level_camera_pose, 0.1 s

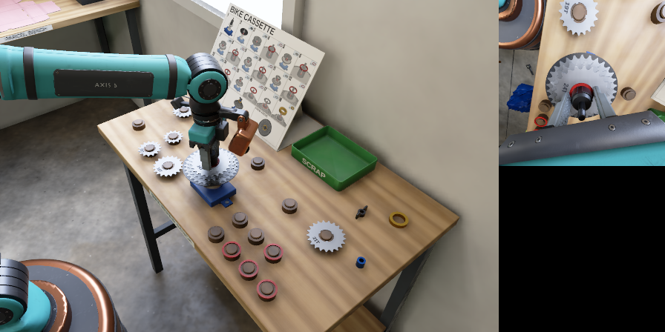R -91 678 745, 0 100 0, 33 0 94, 42. Base. Camera 789, 0 69 73, 100 0 0
R477669436500600500533500594042 B500500500

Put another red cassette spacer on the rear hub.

R477669436500600500533500594055
